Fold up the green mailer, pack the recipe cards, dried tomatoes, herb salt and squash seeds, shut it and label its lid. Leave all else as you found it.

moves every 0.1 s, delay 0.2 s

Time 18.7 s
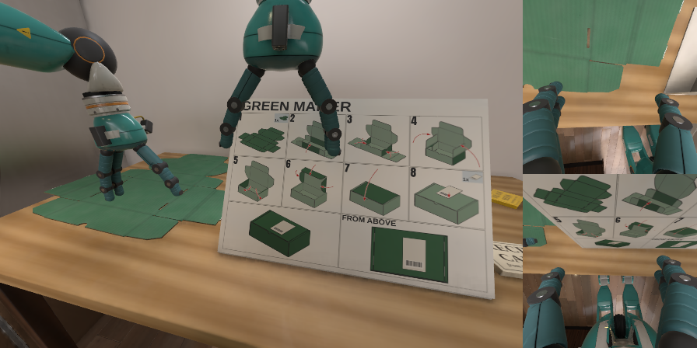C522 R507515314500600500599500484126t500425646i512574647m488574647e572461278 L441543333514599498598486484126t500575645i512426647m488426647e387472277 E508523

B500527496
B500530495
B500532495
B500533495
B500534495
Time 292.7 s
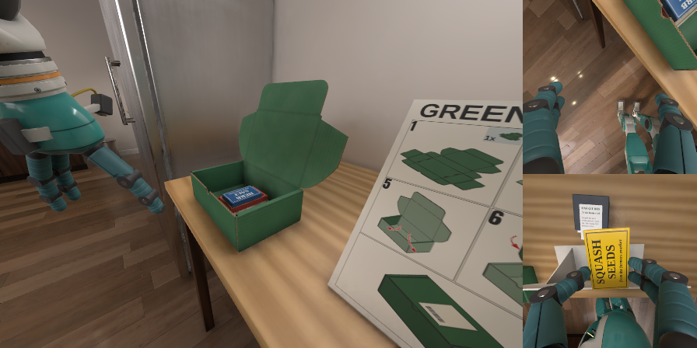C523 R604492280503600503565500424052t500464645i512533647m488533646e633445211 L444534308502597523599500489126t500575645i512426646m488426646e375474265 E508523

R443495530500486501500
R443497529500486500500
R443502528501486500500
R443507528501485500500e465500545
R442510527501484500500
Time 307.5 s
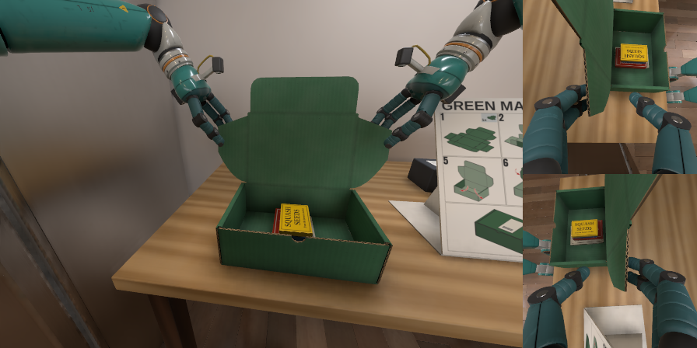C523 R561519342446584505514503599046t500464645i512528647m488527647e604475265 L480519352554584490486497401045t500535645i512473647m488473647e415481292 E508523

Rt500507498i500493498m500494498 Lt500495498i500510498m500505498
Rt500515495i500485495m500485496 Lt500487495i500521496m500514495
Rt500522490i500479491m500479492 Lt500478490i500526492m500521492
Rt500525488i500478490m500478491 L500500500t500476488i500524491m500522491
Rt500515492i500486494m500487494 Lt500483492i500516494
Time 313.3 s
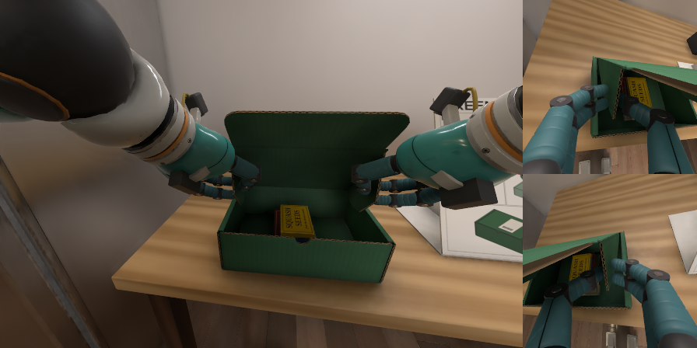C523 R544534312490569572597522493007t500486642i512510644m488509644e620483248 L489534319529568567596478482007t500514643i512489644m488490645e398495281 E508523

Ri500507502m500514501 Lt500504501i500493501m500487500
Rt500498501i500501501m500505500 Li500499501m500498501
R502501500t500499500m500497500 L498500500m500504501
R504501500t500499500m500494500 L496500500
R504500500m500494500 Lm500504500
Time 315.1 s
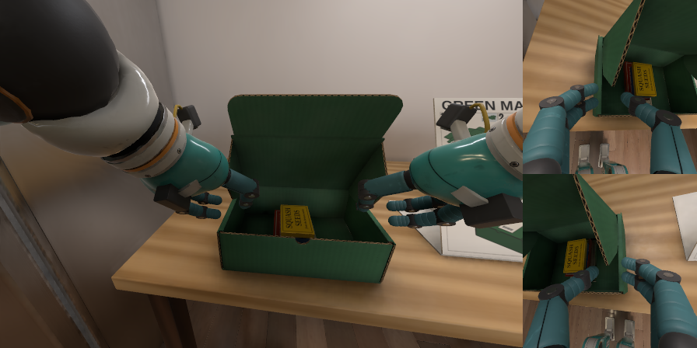C523 R545538306485577563597523495032t500475645i512524646m488524646e623481245 L487538311526577558597477488031t500524645i512476647m488476647e398497280 E508523

R524485488493500501500 L471490498487500501500
R525481494494501502500t500498500i500502500m500502500 L469488506488500501500t500497501i500504500m500505500
R515477499493505509500 L478490520493501500500t500496501i500505500
R503474503491510518500t500498500 L489493535497501499500t500496500i500505500m500506500e494486497
R496473506489514525500 L498495549497503496500t500495500i500505500m500506500
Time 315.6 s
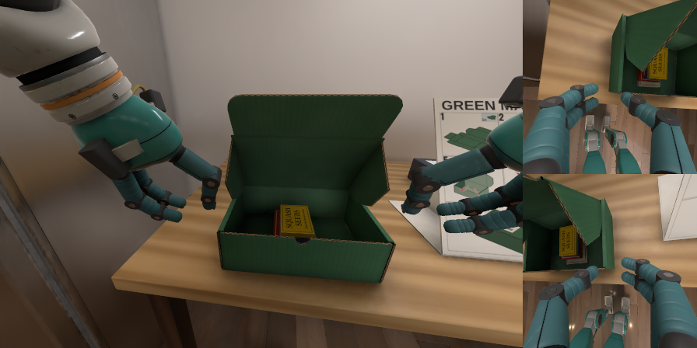C522 R554531297484585549596524490032t500475645i512524646m488524646e630468235 L474533306523590538597477494031t500524645i512476647m488477647e386485276 E508523

R496472506488517530500 L505494558496504494500t500495500i500505500m500505500
R496473505487518532500 L515495559495505492500t500496499i500503499m500503499
R496472505487518532500 L526495554495506491500t500487495i500510496m500510496
R496473504487517532500 L538499546495507490500t500495499i500503499m500504499
R496473504488517532500 L548502538495507490500t500490496i500508497m500508497
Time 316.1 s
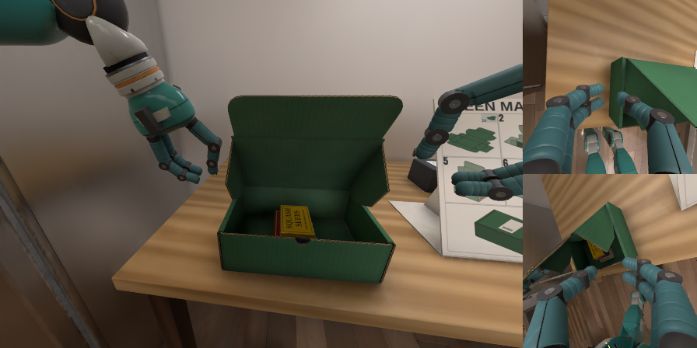C523 R553516299456580541569559458036t500473645i512526647m488526646e633461224 L475530332534590528594468491016t500517646i512484647m488484647e390483279 E508523

R495474504488517532500 L553507528495506491500t500505503i500497502m500496502
R495474503488517531500 L556511520495506491500t500506502
R496475503490513524500 L558516513495506491500t500507503
R495478503494508515500 L558519507495506491500
R497487502497504507500 L552524502495505491500
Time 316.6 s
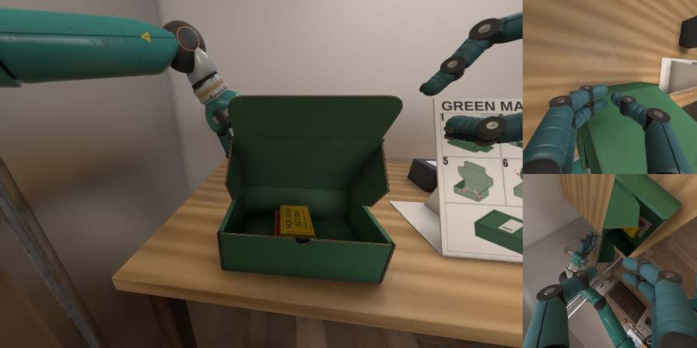C523 R550501301429554545508570429036t500473645i512526647m488526646e635461215 L501531350553584512585449484007t500512644i512488645m488488646e417489291 E508523

L545526498496504493500
L534524496498503496500
L525520495
L516516494
L511513492
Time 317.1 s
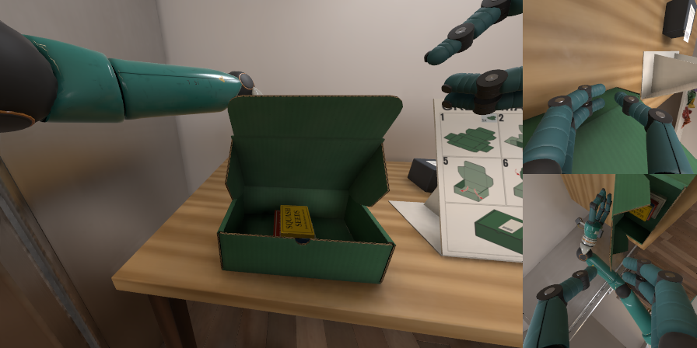C523 R549495302425547547493565425036t500473645i512526647m488526646e636460214 L527543351565576500575436481013t500515645i512486646m488486646e444496292 E508523

L506507492
L501502493
L499500497
hold
hold
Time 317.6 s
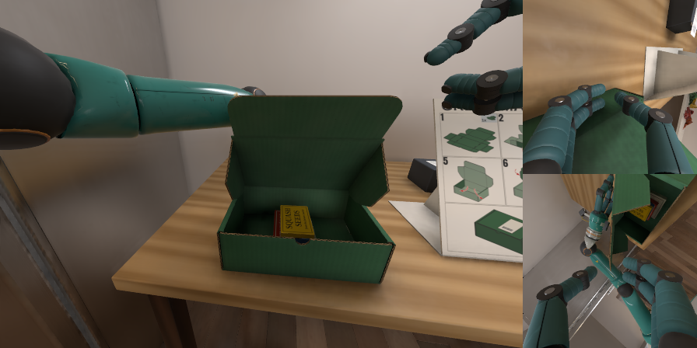C523 R549495302425547547493565425036t500473645i512526647m488526646e636460214 L532548348565576500575436481013t500515645i512486646m488486646e446499291 E508523

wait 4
L500499500
hold
hold
hold
R498504501501500500500 L500500498
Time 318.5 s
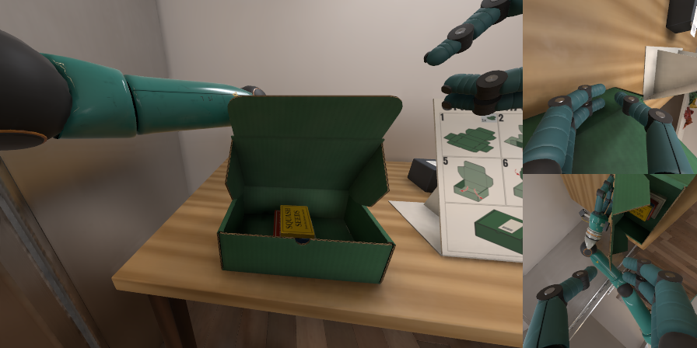C523 R549495302425547547493565425036t500473645i512526647m488526646e636460214 L532548348565576500575436481013t500515645i512486646m488486646e446499291 E508523

R495508503502500500500e500501504 L500500495
R490510506502500500500t500504499i500497499m500497499
R485510509t500503500i500497500m500497500
R481512512t500506499i500495499m500496499
R479513514t500514496i500489498m500490498
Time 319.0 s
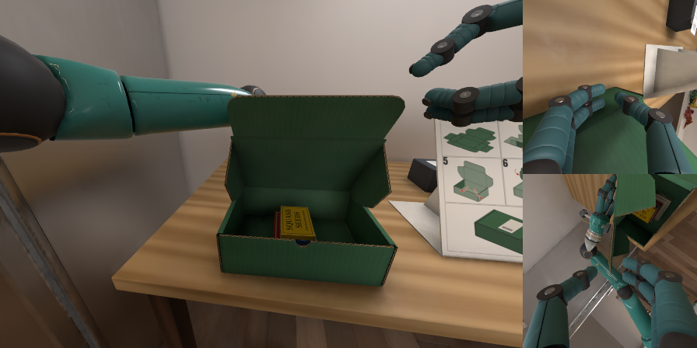C522 R546498304425546548494567426033t500475645i512525646m488525646e635461217 L532548346565576500575436481013t500515645i512486646m488486647e445499291 E508523

R480512514t500500501i500500501m500500501
R483510511t500509498i500493499m500493499
R489506507t500495502i500502501m500502501
R495503503t500501502i500497501m500498501
Rt500501502i500497501m500498501
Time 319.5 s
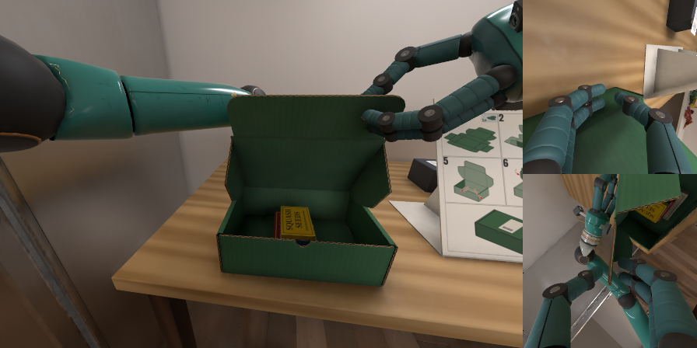C523 R535504311425546548494567426018t500483644i512518646m488519646e632465230 L532548346565576500575436481013t500515645i512486646m488486647e445499291 E508523

Rm500497501
Rt500505500i500495500m500495500
Rt500506500i500495500m500495500
Ri500495500m500495500
Rt500505500i500495500m500495500
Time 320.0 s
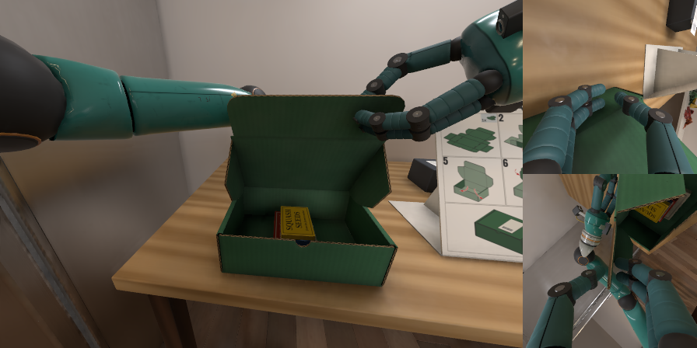C523 R535505311425546548494567426012t500486646i512514647m488515647e631465231 L532548346565576500575436481013t500515645i512486646m488486647e445499291 E508523

Rt500505500i500495500m500495500
Rt500505500i500495500m500495500
Rt500500499i500499500m500495500
Rt500502499i500497499m500497500
Rt500513493i500488495m500492496
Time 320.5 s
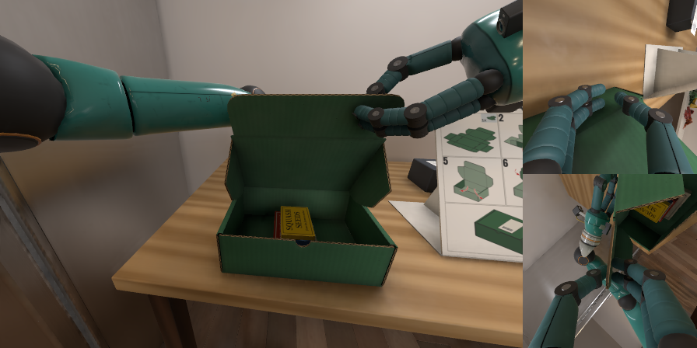C523 R535505311425546548493567426001t500491646i512510648m488509647e631465231 L532548346565576500575436481013t500515645i512486646m488486647e445499291 E508523

Rt500525486i500480490m500484491
Rt500532479i500474486m500478487
R500500500501500500500
R500503498506500500500t500530480
R500505495511500499500
R500507493513500499500i500475486
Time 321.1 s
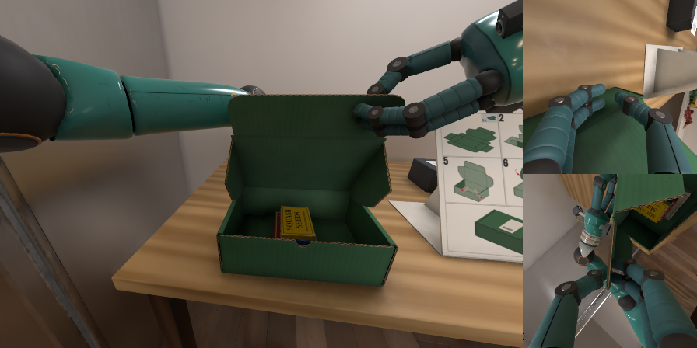C523 R535505311425546549494568427000t500493645i512508647m488506646e631465231 L532548346565576500575436481013t500515645i512486646m488486647e445499291 E508523

R500507493514500499500
R500508493515500499500
R500507494515500499500
R500507496515500499500 L500500500
R500508496517500498500
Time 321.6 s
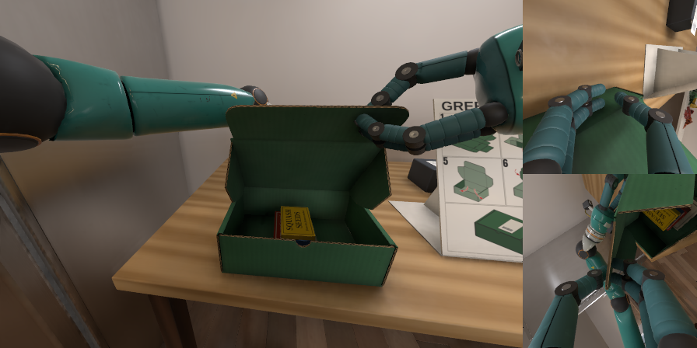C522 R534508308426534558495583444000t500493645i512509647m488505645e633472227 L532548346565576500575436481013t500515645i512486646m488486647e445499291 E508523

R500512494522501498500
R501516494527501498500i500473485m500481489
R501520495531501498500
R502524497534501497500
R502527500534501497500e476550479
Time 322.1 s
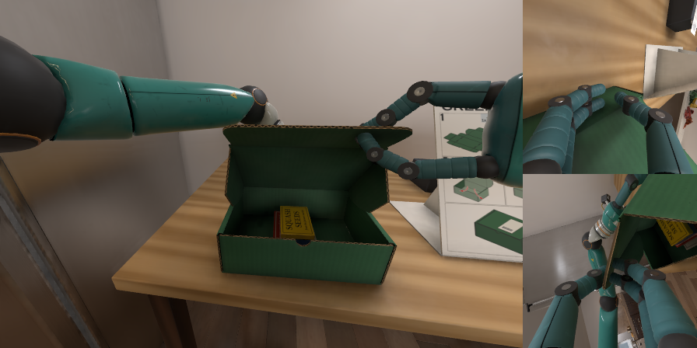C522 R534512304426514566498597477000t500493645i512509647m488505645e632500215 L532548347565576500575436481013t500515645i512486646m488485647e445499291 E508523

R502527504530501497500e480533494
R502525509526502497500e483523505
R502522512522502498500i500476487e485516513
R503518513517501498500e488511516 Lm500501500
R503516513512501498500i500478488m500477488e490507516
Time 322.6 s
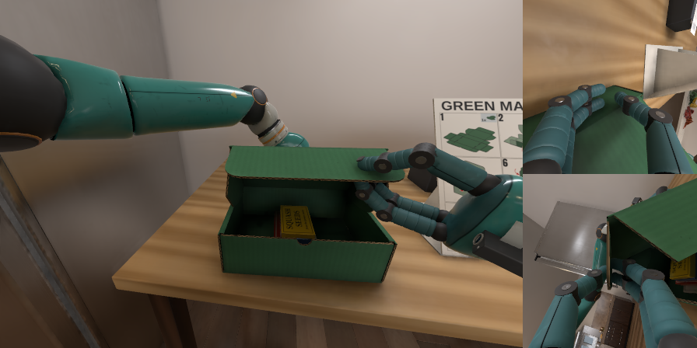C522 R534523303426479564503594534000t500493645i512506646m488507646e621522207 L532548347565576500575436480013t500515645i512486646m488485647e445499291 E508523

R502513512507501499500e493504514
R502509510i500480489m500474486e496501510
R501505505497501500500t500516492i500490495m500486494e502496505
R501499500492501500500t500501500i500501500m500499500e509489500
R500494496486500500500t500499500i500502500m500501500e516480499 Lm500502499
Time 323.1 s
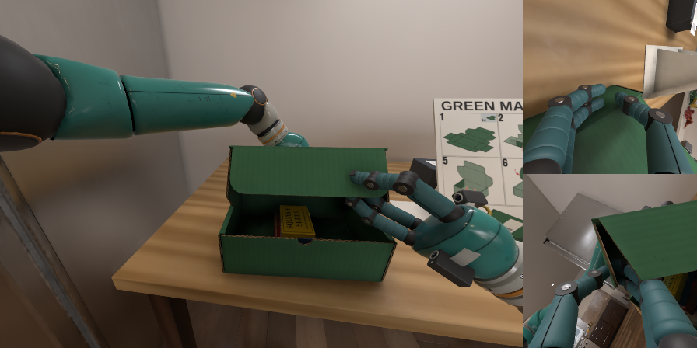C522 R534529307426467558504584554000t500493645i512504646m488509647e617525214 L532548347565576500575436480013t500515646i512486646m488485647e445499291 E508523

R500489493481498500500t500498500i500503500m500502500e521471500
R499485492479495500500t500501499i500501499m500500499
R499484493479492500500t500500499i500502499m500501499
R500487491484493499500t500493499i500509500m500507499
R500494486492497499500t500482500i500518501m500516500
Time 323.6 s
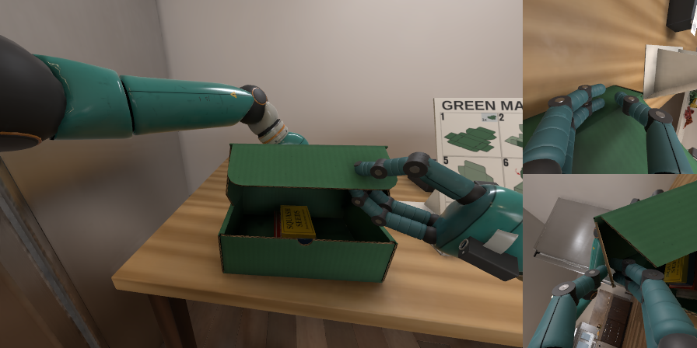C523 R534524304424482563503595530002t500490646i512507646m488511647e626513214 L532548347565576500575436481013t500515646i512486646m488485646e445499291 E508523

R500498479t500489500i500509501m500508501
R500497473t500486500i500513501m500512501
R499496474t500495500i500506500m500505500 Lm500501500
R499495478t500492500i500511500m500509500
R499495485
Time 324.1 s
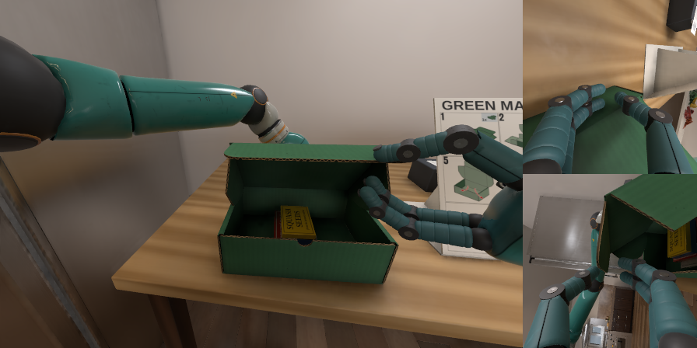C523 R534521295420492560502599515028t500476645i512520647m488522647e631504209 L532548346565576500575436481013t500515646i512486646m488486646e445499291 E508523

hold
R499499499
hold
R500500500
R500494502494499502500 L501500499500499500500m500500501
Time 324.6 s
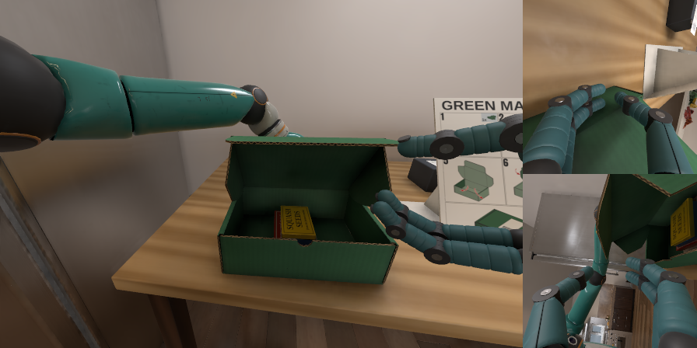C523 R533519288420492560502599516046t500468645i512531647m488531647e632503204 L532548346565576500575436481012t500515646i512486646m488486646e445499291 E508523

R498482507484497504500 L502500499500498500500
R496473510477496505500i500501500 L502500499499498500500
R496471510474496505500
R496474509476496505500
R497477508479496504500e502450522
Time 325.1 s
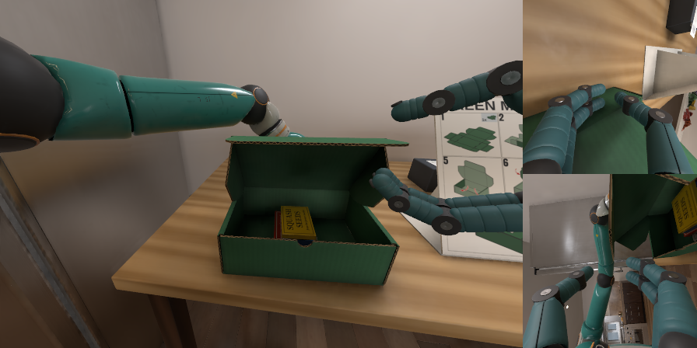C523 R532511291418502557496599490046t500468645i512531647m488531647e635495209 L533548346565576501575436483013t500515646i512486646m488486647e444499291 E508523

R498479507482497504500t500499500m500501500e499452518 Lm500500499
R498482509483498504500i500501500e496454518
R498485511484498503500e493459518
R498487513484498503500e491462518
R499491516485498503500t500498500i500502500m500502500e489466520
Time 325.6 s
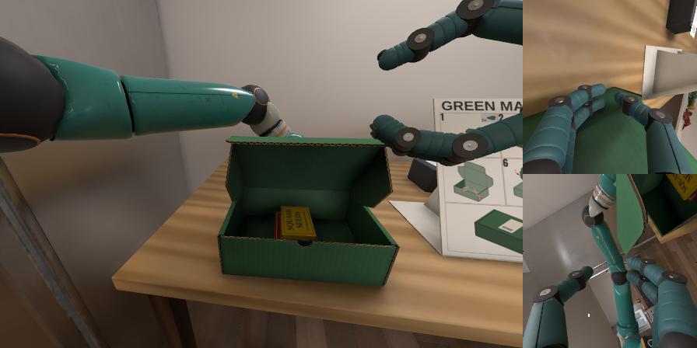C523 R531499296415515550489588454047t500467645i512532647m488532647e635469220 L533548346565576501575436483013t500515646i512486646m488486647e445499291 E508523

R501500526486498501500e486475526
R501513527488500500500i500501500e487489526
R500533507494502499500
R499547487498505498500
R499545483499506497500
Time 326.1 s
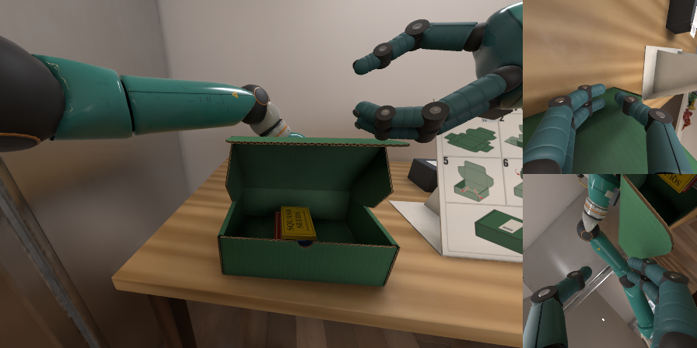C523 R531501307413524543488575435051t500465645i512533647m488533647e629454232 L533548346565576501575436483013t500515646i512486646m488486646e445499291 E508523

R499534490500506496500i500501500
R499524501500506495500
R500516509500507495500i500502500
R501512514500507496500i500503500
R501510514498505497500t500501500e497526500
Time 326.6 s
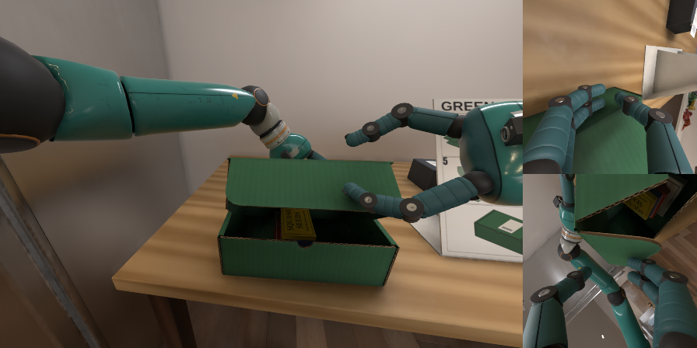C522 R530520303420531552486575435050t500465645i512532646m488533647e632476229 L533548346565576501575436483013t500515646i512486646m488485646e445500291 E508523

R501507512494503498500i500502501e497505508
R501506509491501500500e497485514
R500504509490500501500e495473518
R501504510489501501500e493468520 L500500500
R503504511489501500500e494480515
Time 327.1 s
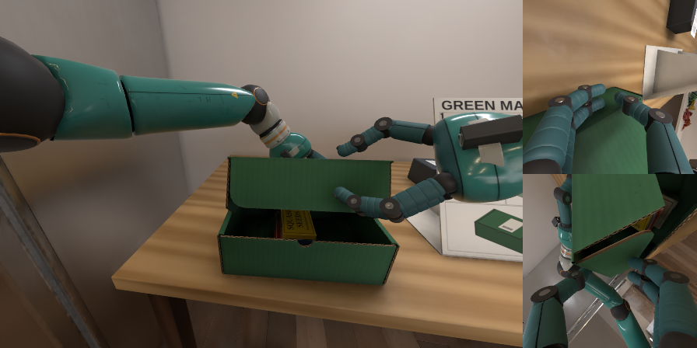C522 R530525308424539553485568428050t500466645i512534647m488533647e631482231 L533548346565576501575436483013t500515646i512486646m488486646e444499291 E508523

R502505508493501500500t500504500i500495500m500495500e497494508
R500506502501500501500t500506499i500495499m500495499e499504501
R500508498508500500500e503524490 Lm500500501
R501508497511501500500e505539482
R502512495510502501500t500503499i500496499e503542480
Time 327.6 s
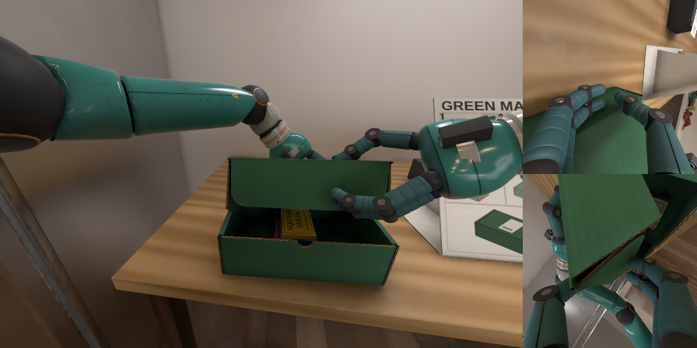C523 R530528310424543549484561422045t500469645i512533647m488530647e628475237 L533548346565576501575436483013t500515646i512486646m488486646e445500291 E508523

R502513495509502501500t500504499m500498499e501539479
R501514494507501501500t500507499i500493499m500495499
R501514493t500508498i500492499
R501512495499501501500t500509498i500491499m500495500 Lm500500499
R501510495495501501500t500510498i500490499m500495500
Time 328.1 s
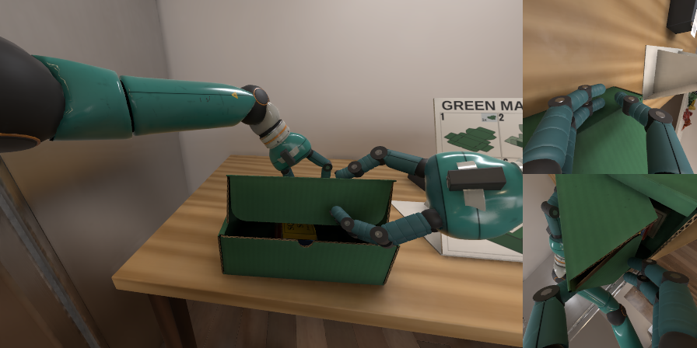C522 R530534307424534556482571432042t500470645i512532646m488526645e629494227 L533548346565576501575436483013t500515646i512486646m488486647e444499291 E508523

R500506496490501501500t500510498i500490498m500495499
R500503496485500501500t500511498i500489498m500495499
R499502496482500501500t500511497i500488498m500494499
R500502497482500501500t500509498i500491499m500496500e497456525
R501504497482499501500t500501500i500498500m500501500
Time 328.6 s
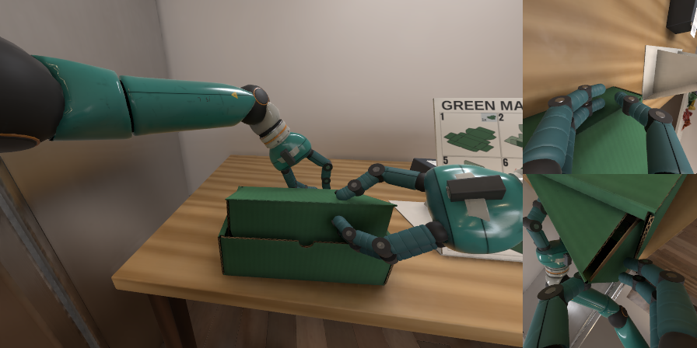C523 R530537304424542550480558421029t500477644i512526646m488519644e630491229 L533548346565576501575436483013t500515646i512486646m488486646e444499291 E508523

R501504497483499500500t500495501i500506501m500504501
R499505494483499500500t500498500i500502500m500501500
R499508494485499500500t500499500i500503500m500501500
R499512494488499501500t500499500i500502500m500501500
R499513495492499501500t500498500i500504500m500503500
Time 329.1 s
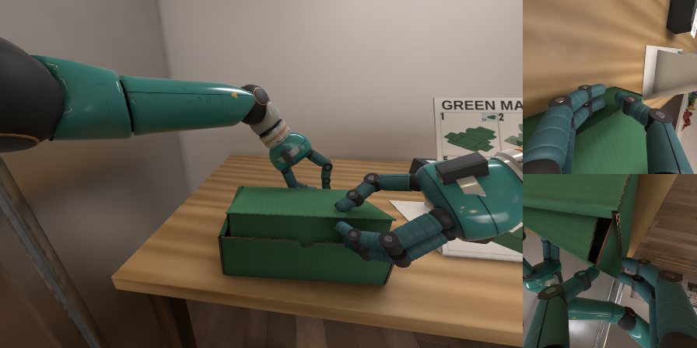C522 R530540301424555534480530407029t500476644i512525646m488519645e628480236 L533548346565576501575436483013t500515646i512486646m488486646e444499291 E508523

R500512497496500500500i500501500m500502500
R500512499497500500500t500499500m500502500
R500511500496500500500
R500507500
hold
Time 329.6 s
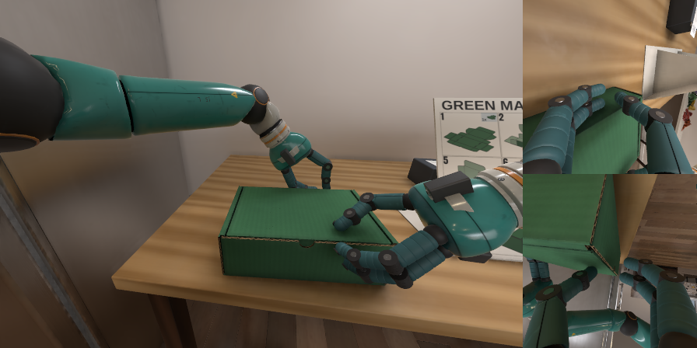C522 R530546299423558526481518404034t500473644i512527646m488521645e627485237 L533548346565576501575436483013t500515646i512486646m488486646e444499291 E508523

R500503500
R500503500499500500500
hold
Rt500501500
Ri500499500 Lt500502500i500498500m500498500
R502491498t500502500 L498489508
R504474494t500499501i500500501m500502502 L496475518
